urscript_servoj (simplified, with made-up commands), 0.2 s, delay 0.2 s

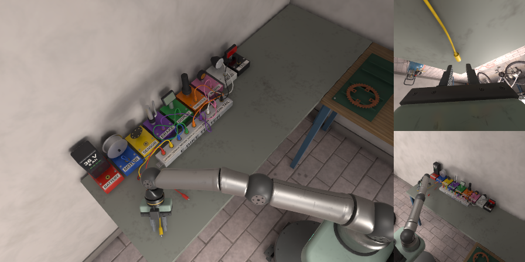R joints -27 78 26 25 10 86 78, 575 483 49, -41 41 -81, -71 -70 0, 32. Torso joints 512. Camera 277 479 1117, 39 -32 -86, -72 -69 -7
servoj([-0.4671, 1.3534, 0.4502, 0.4353, 0.1679, 1.5031, 1.3677])
rq_move(181)
set_torso([0.512])

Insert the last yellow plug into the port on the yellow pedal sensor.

servoj([-0.4596, 1.3512, 0.4543, 0.4576, 0.1755, 1.4691, 1.3699])
